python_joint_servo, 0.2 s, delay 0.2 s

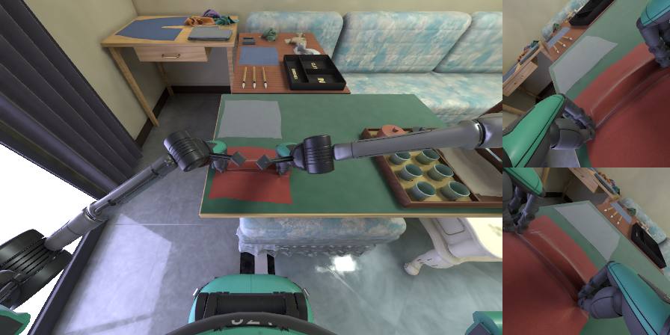R joints 112 45 -123 124 -141 57 -90, 479 -96 777, 1 0 -100, 99 17 1, 0, tips 14 40 125, 21 52 126, 4 51 126, -12 47 122, -28 49 110. L joints 40 39 -46 122 22 -81 46, 489 95 776, 0 -1 -100, -99 17 0, 0, tips 17 -42 125, 24 -54 127, 4 -57 124, -13 -49 121, -27 -50 109. Torso joints 181. Base. Head 0 42. Camera 169 0 1216, 59 0 -81, 0 -100 0
right.servo_j([1.956, 0.790, -2.152, 2.163, -2.461, 0.999, -1.566])
right.gripper.move(0.000)
right.move_thumb(0.014, 0.040, 0.125)
right.move_index(0.021, 0.052, 0.126)
right.move_middle(0.004, 0.051, 0.126)
right.move_ring(-0.012, 0.047, 0.122)
right.move_little(-0.028, 0.049, 0.110)
left.servo_j([0.696, 0.676, -0.806, 2.127, 0.391, -1.421, 0.804])
left.gripper.move(0.000)
left.move_thumb(0.017, -0.042, 0.125)
left.move_index(0.024, -0.054, 0.127)
left.move_middle(0.004, -0.057, 0.124)
left.move_ring(-0.013, -0.049, 0.121)
left.move_little(-0.027, -0.050, 0.109)
torso.move(0.181)
base.move(0.000, 0.000, 0.000)
head.move(-0.001, 0.734)

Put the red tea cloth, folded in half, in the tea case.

right.servo_j([1.974, 0.800, -2.146, 2.178, -2.437, 1.009, -1.580])
right.move_thumb(0.017, 0.060, 0.117)
right.move_index(0.020, 0.039, 0.121)
right.move_middle(0.005, 0.045, 0.123)
left.servo_j([0.706, 0.675, -0.798, 2.137, 0.403, -1.441, 0.801])
left.move_thumb(0.017, -0.062, 0.118)
left.move_index(0.020, -0.039, 0.121)
left.move_middle(0.004, -0.056, 0.124)
head.move(0.001, 0.734)
